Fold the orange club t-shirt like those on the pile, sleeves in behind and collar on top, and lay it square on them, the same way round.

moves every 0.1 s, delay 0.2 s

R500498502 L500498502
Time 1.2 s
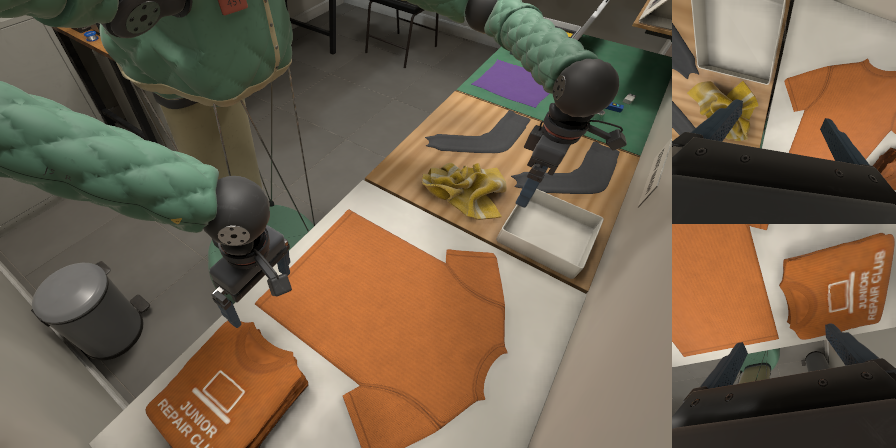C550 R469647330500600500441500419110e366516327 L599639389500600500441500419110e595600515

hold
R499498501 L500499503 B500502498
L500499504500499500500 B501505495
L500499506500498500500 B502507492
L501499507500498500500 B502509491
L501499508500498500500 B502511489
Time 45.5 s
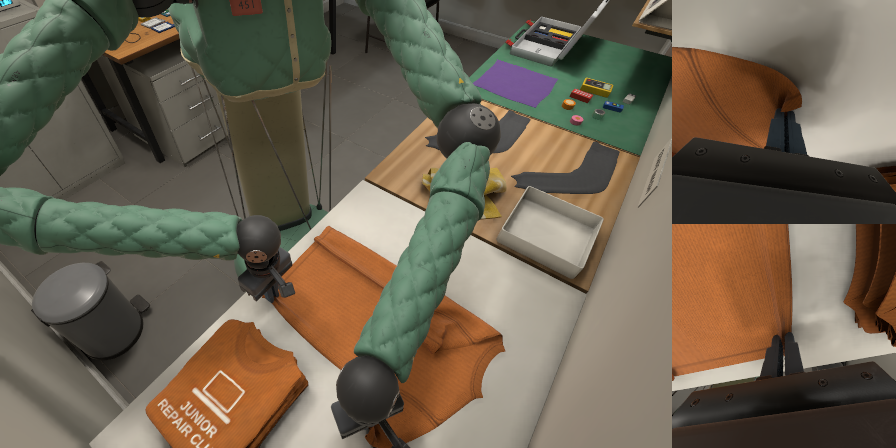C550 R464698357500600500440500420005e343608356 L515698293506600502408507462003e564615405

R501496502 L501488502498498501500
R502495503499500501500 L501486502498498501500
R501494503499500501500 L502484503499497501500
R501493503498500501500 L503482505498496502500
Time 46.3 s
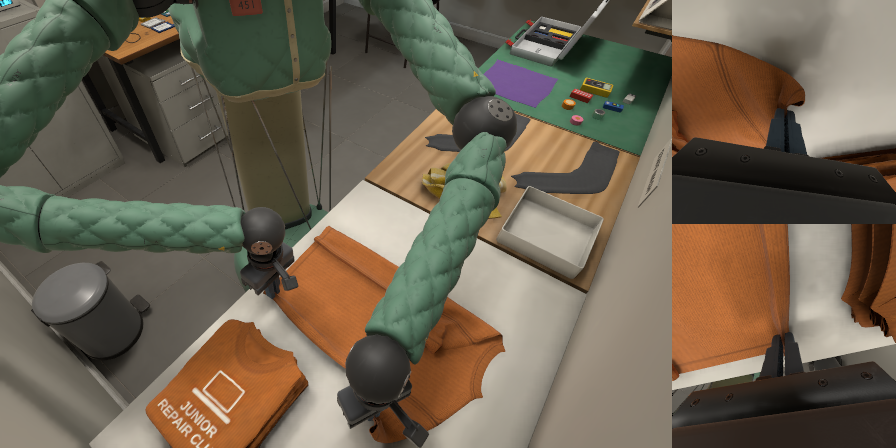C550 R465694358497600497440496420005e344607355 L517688295503600498411502454003e572613408

R503492505496500503500 L510480514496492504500
R504491506496500503500 L512480517495490504500
R506492508496500504500 L515482519495489504500
R506493509495500504500 L516483521495489504500
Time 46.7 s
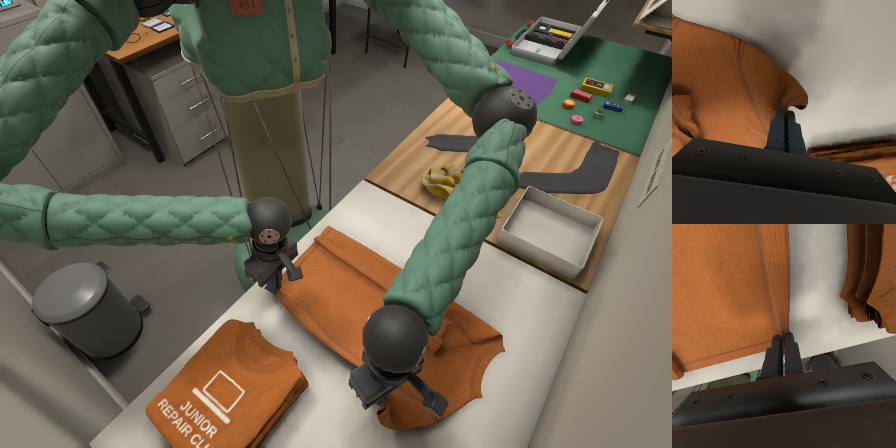C550 R466691360494599491440489421005e347606353 L521679299498600492417494444002e582611414

R506494508495500504500 L517484523494489505500
R506494509495500504500 L518487524494488505500
R507495510494500505500 L520490526494487505500e527506530
R507496510494500505500 L520493527493486506500e527507532
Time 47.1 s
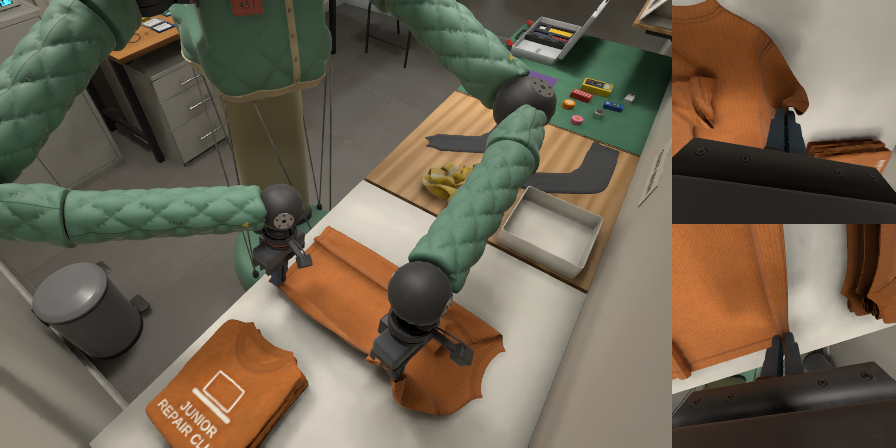C550 R468689363488598484441480422005e353606351 L528672309494598483428484432002e595612425

R508497510494500505500e524500492 L521495528493486506500
R508498510494500504500 L521500528493486506500
R507499510494500504500 L520502526493487505500
R506501510494500505500 L519506525493488505500
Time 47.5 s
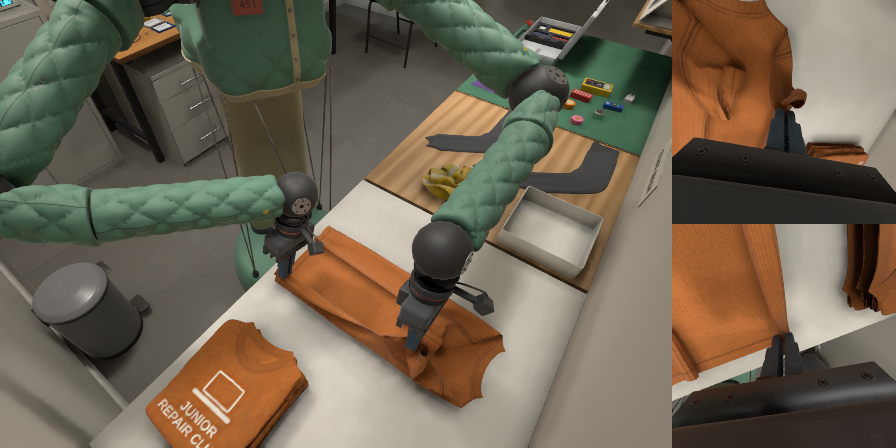C550 R471688367482595476443470424005e362607348 L536670320491595471445471421002e609615440

R506501509495500505500 L518508524494488505500
R506502508495500504500 L516510522494488505500
R504504507495500503500 L514512519495489504500
R503504506496500503500 L512514517495490503500e506511522
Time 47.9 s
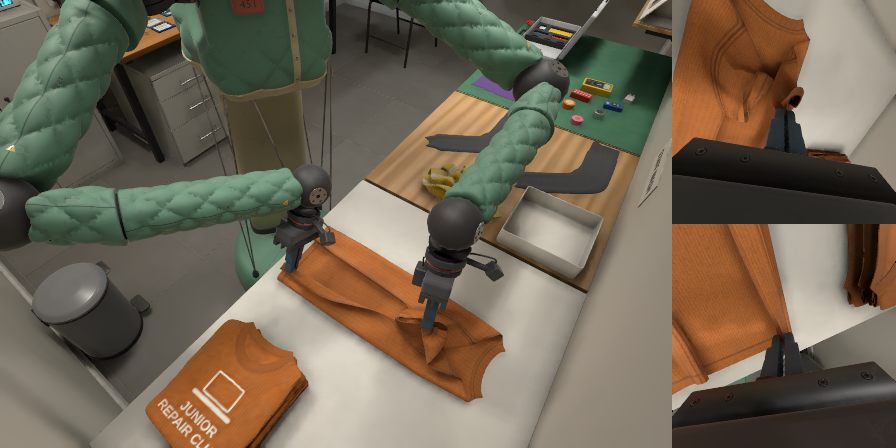C550 R474688371476592468445460427005e372609347 L545673330490591460464460416002e618620457

R503503505496500503500 L510514514495491503500
R502503505497500502500 L508514512496492503500
R501504504497500502500 L506514510497493503500
R501504503497500502500 L504513507497494502500
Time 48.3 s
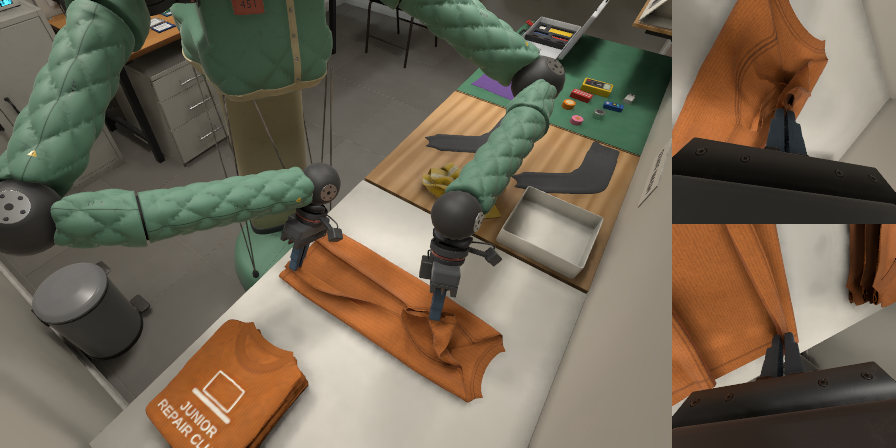C550 R476690373472588462447453430005e379611346 L550680337492588452478452415002e621625469

R501504503e511498498 L502513506497495502500
R500503502499500501500e511492496 L501512505497496501500
R499502501498500501500e512489495 L501511503498497501500
R499502501e511490496 L500509502499497501500
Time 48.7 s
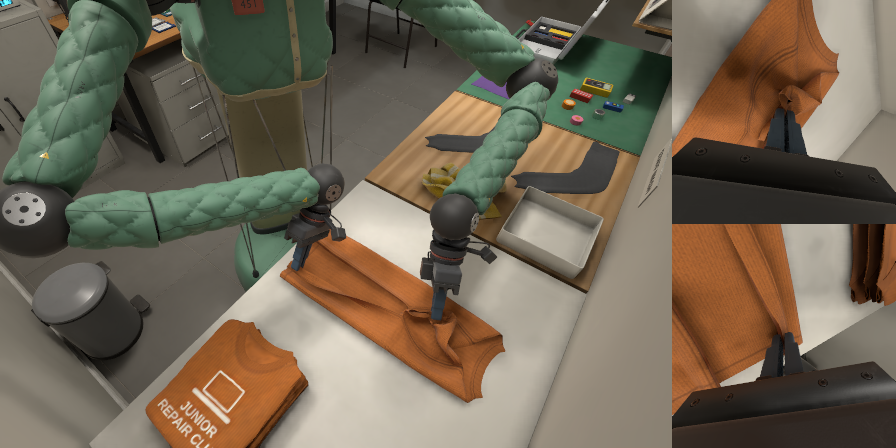C550 R477693374470586460448449431005e383612346 L552686340493585448487448416002e622629476

R499502501499500501500 L500507502499497501500
R499501500 L499505501
R499501501 L499502500499499500500
hold
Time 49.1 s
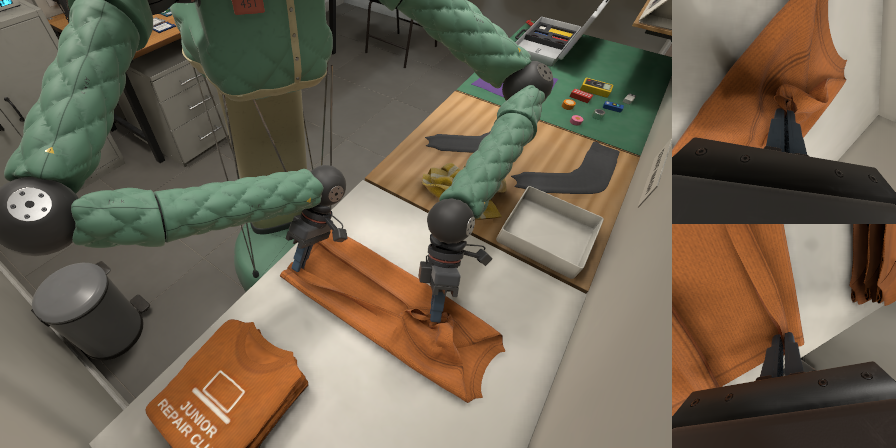C550 R477694374468585458449447432005e387608344 L553691341494584446491446416002e621632478

hold
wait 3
R497499500 L498499500
hold
hold
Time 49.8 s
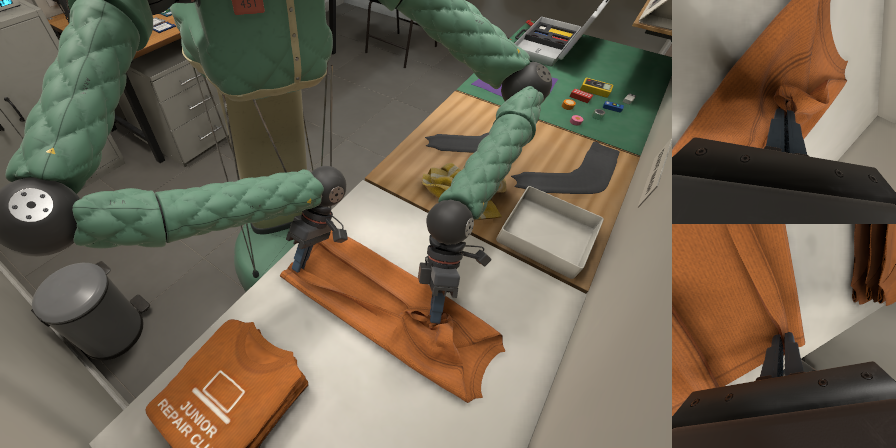C550 R477694374468585458449447432005e388609344 L553691341495584446492445417002e621633478

hold
R499498501500500500507 L499498501500500500510
L499497500
R499497500500500500517 L498496500500500500520
R498496499 L498496499
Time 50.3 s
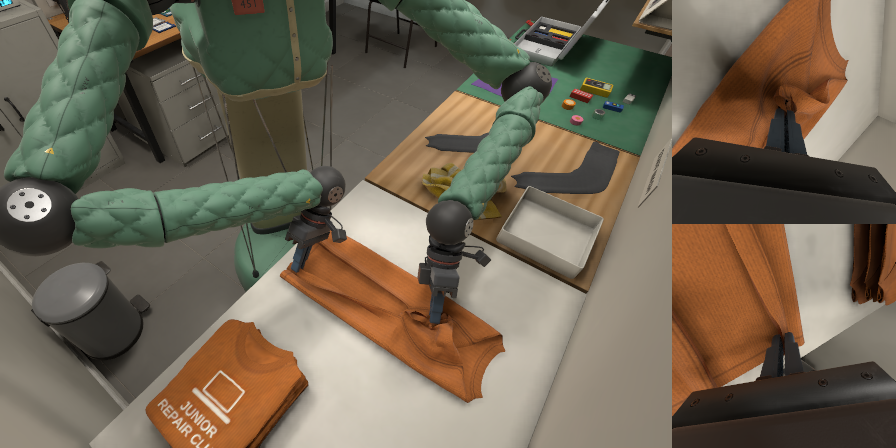C550 R477694374468585458449447432005e387609344 L553691341494584446492446417005e620633478

R497496499500500500510 L499495499500500500510
R497496499 L499495499
R499496500 L498495500
R502497505502500498500 L499496505502501499500
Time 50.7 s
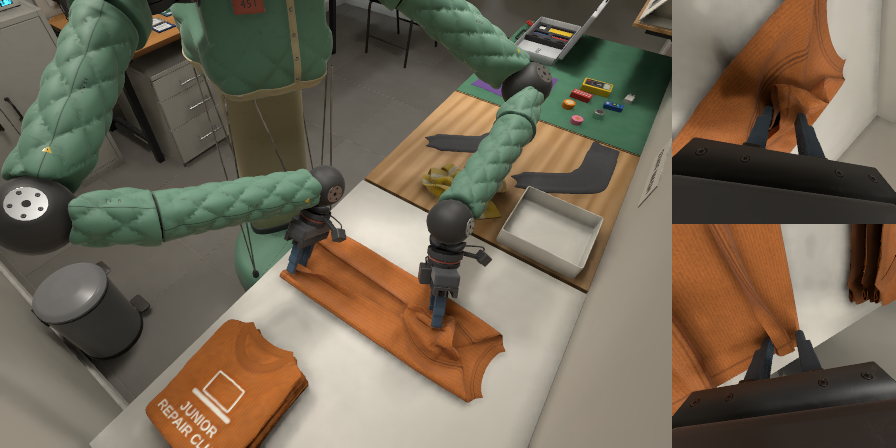C550 R476693374468585458449447432032e386608344 L553690340494584446492446417032e621633478

R506498511504500497503 L500497512505503499500e503492496
R509498514505500496500 L500497516506504499500e505490497
R511496515506500495500 L500495517507504499504
R510494514506500495500 L500493517507504499500
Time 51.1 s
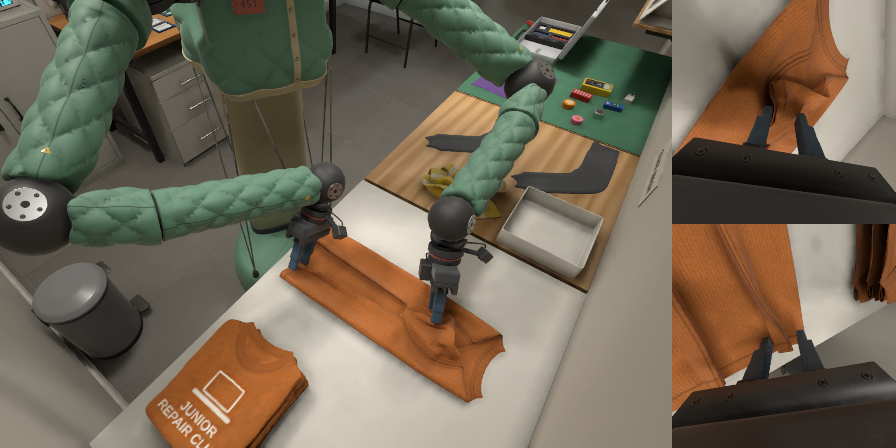C550 R478692376470587461448451430035e386609344 L553689343494586450489449414032e622631478

R508491513506500495500 L500490514507503499500
R506490511506500495500 L500489513507503499500
R504489508505500496500 L499490510506503499500
L499493506503502499500
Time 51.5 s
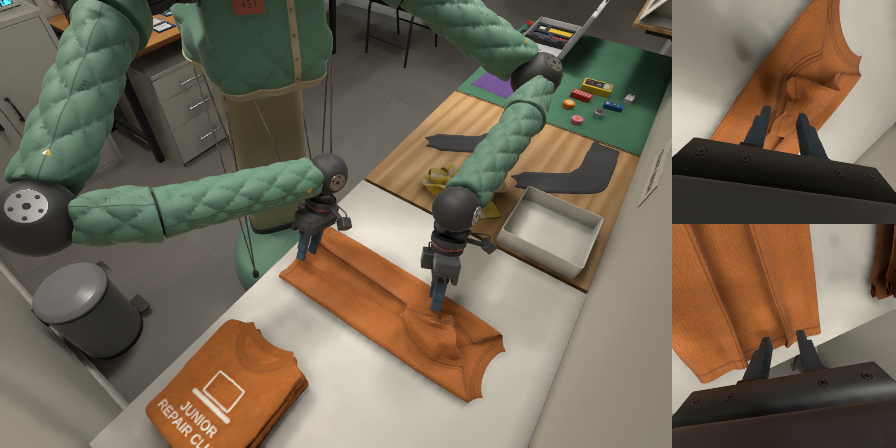C550 R483690382477592469445462426035e386610345 L553686349492591459484459410036e624626478

R500497502
hold
hold
R501498496502495500500 L501498500500505499500
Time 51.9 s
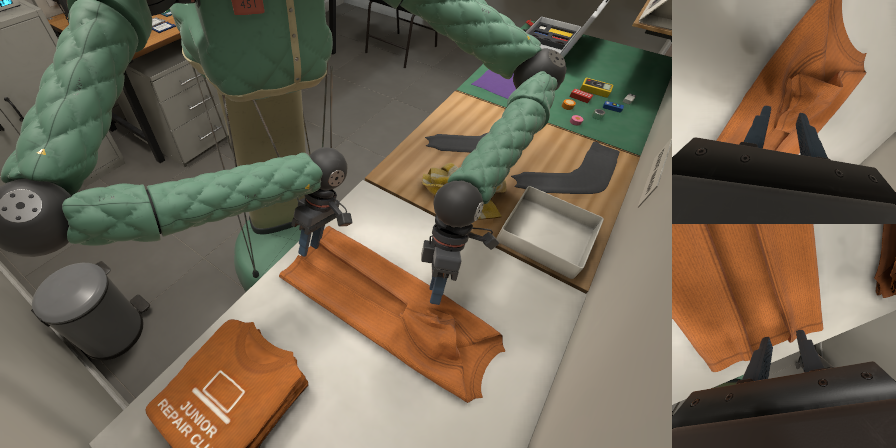C550 R484688384479594472444465425035e384610345 L553685352492593463481462409036e625624478

R503496492503491500500e499489497 L502498500501510498500
R504495488503489500500e498486496 L503498500501513498500
R506495485504488500500 L504498500501514498500
R507495483505487501500 L505497501501513498500
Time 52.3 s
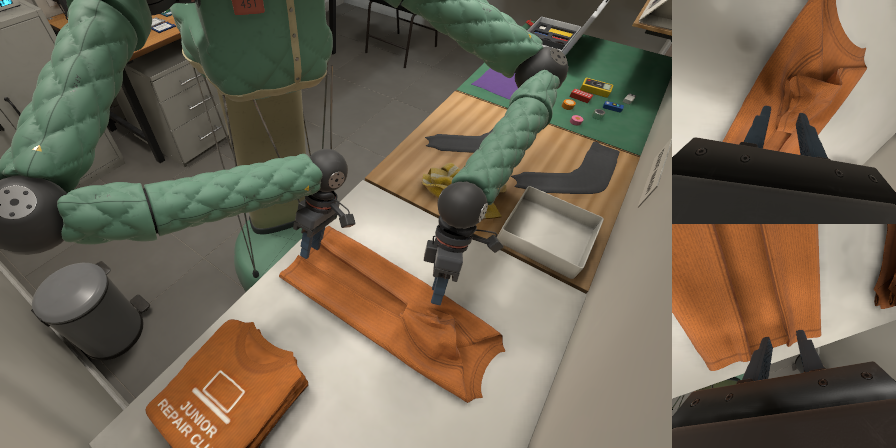C550 R485687381481595473451468419035e384608344 L554684351490593465472463411036e626623478

R508494481504486501500 L506497500501514498500
R510494480504486500500 L506497500501515498500e501492494
R511494478505486500503 L507497500500515497500e501492493
R513493475505485500500 L509497499500515497500e500494493
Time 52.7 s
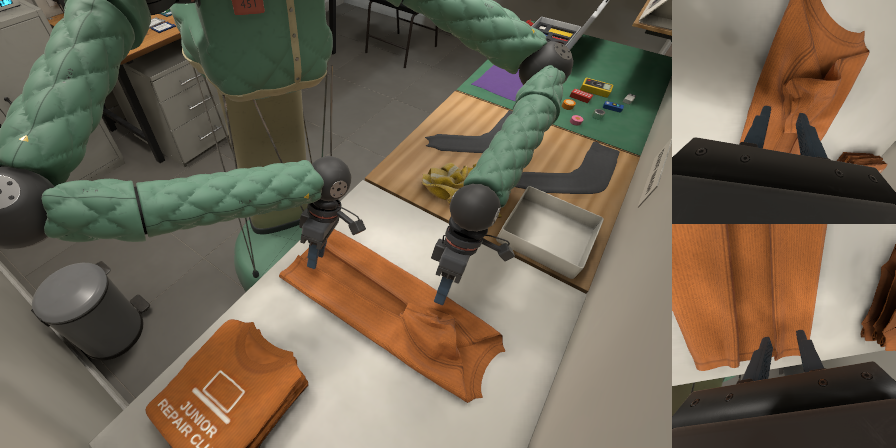C550 R489685373485596476469473409035e383602343 L557684351486594469452466419036e627620478

R514494474505484500500 L509498500501515498500e499496493
R517494472505483500500 L510496499501516498500e499494492
R518494473505484501500 L510497499501516497500
R520494472505484501500 L512497499501517497500
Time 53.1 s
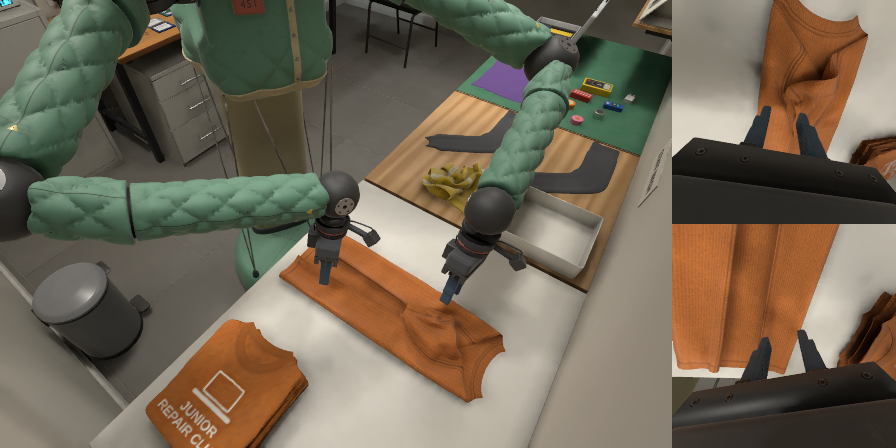C550 R495683362490598481491480402038e383596342 L561684351482595473434468432036e629616477

R522495470505483500500 L512498499501518497500
R523496470505483500500e519493497 L512497497501517497500
R522497470505484500500 L511497497501517497500
R524496470505483500500 L512498497501517497500
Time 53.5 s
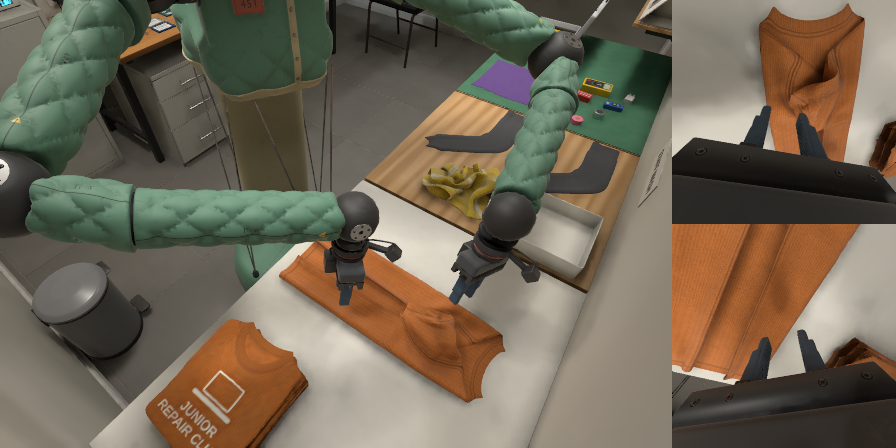C550 R505681349492599487516488402038e388593340 L567683350480596479417472451036e629613476

R526497470505483501500 L512498496501517497500
R526498471505484501500 L512498495501517497500e495495484
R528498472505484500500 L512498495501518497500
R528499473504485500500 L511499494501518497500
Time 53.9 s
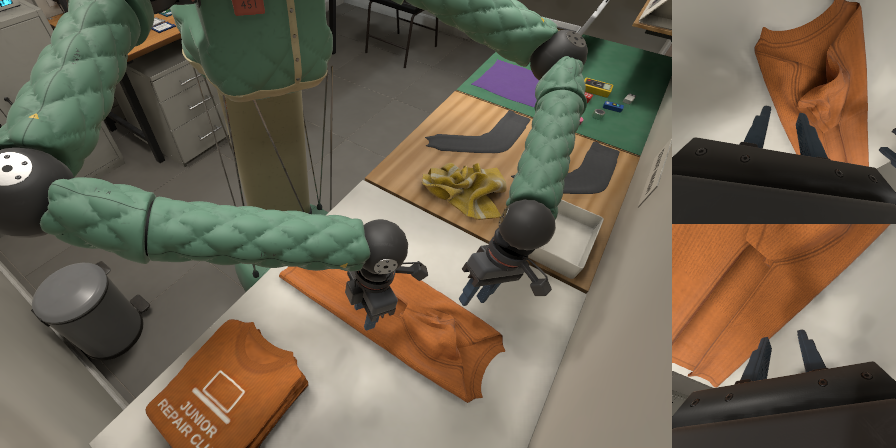C550 R516681336493600494540497409038e397590340 L573683348480597486406477474036e629611473

R527501474504485500500e537506504 L510500494501517497500
R528501475504485500500e541506505 L510499493501517497500
R528500476504486500500e542509507 L509500493501516497500
R528501478504487500500e543511509 L508501492501516497500
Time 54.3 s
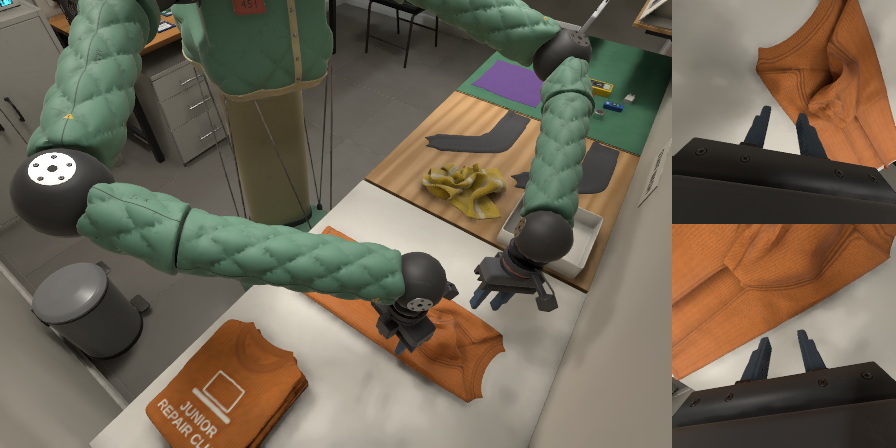C550 R529681323493600500560504420038e409591340 L578684345481598493402481500036e628608469

R527502480504488500500e545511511 L507500491501516497500
R526503483503488500500e548510512 L506501492501516497500
R525503485502489500500 L505501493501515497500
R524503486501494500500 L504501493500515497500
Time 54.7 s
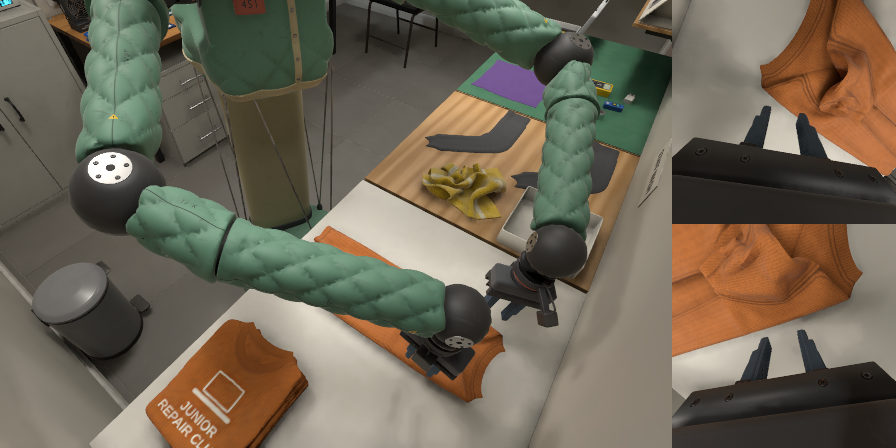C550 R542683314492600505575509434038e425593343 L582685341484599499404484523036e626607463

R522504488500498500500 L504501493500514497500
R521504490 L502501493501513497500
R519503492 L501500493501513498500
R517502494 L501500494501513498500
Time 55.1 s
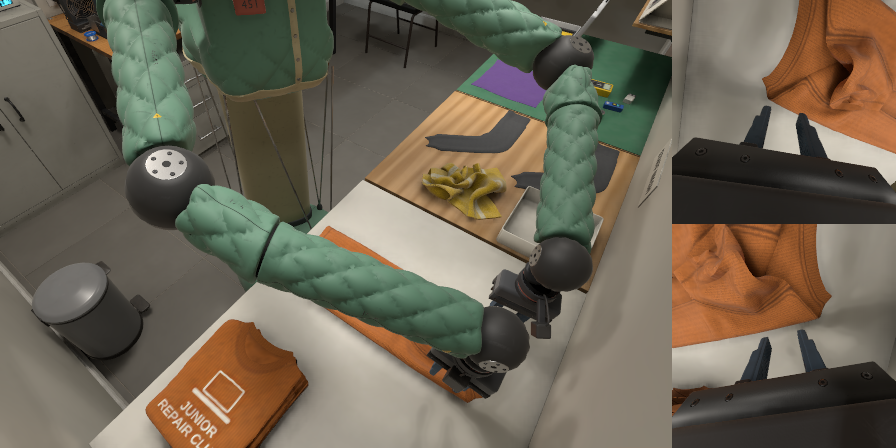C550 R553685308491599507580511441038e440595348 L585686338488599503411488544036e624606458

R515503496 L500501496500511498500
R513503498 L499500496500507498500
R510502499 L500500497
hold
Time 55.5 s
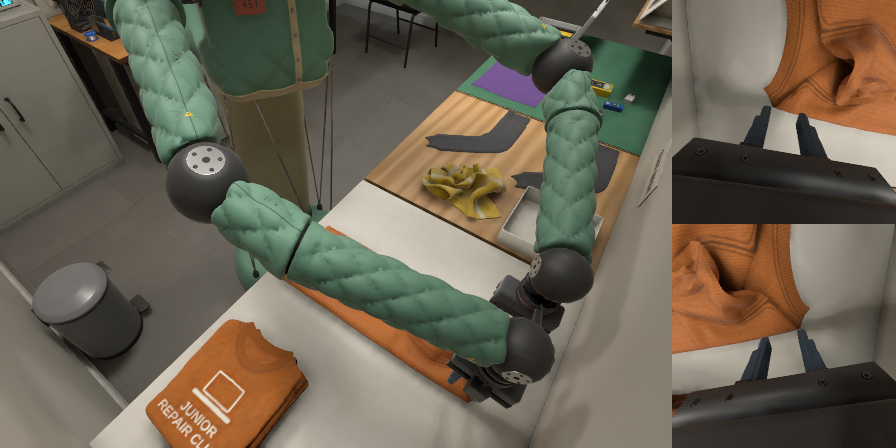C550 R561687305491599507580511441038e452598353 L585687335491599506420489559036e621606453

R500499500
hold
hold
R499500501 L499501500
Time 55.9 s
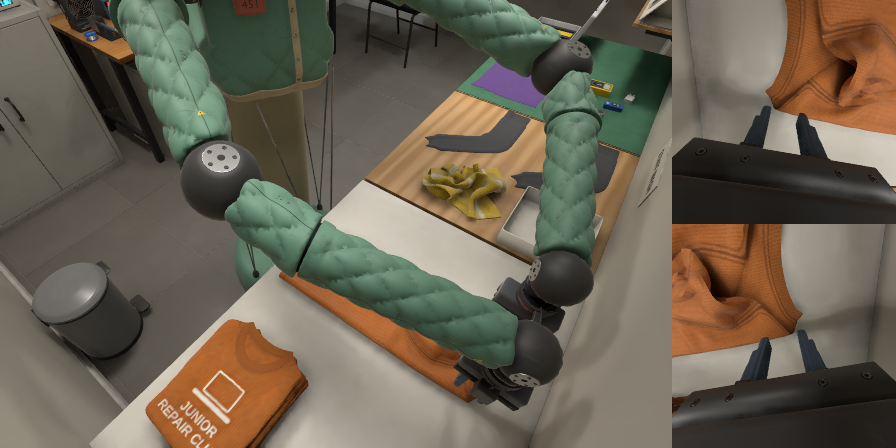C550 R563688305491599506580511441038e456599355 L585687335492599506420490560036e620606452

R499504501 L500505500
R499509500 L500509501e492506491
R500512500 L500513501e492507492
R500513500 L500514500
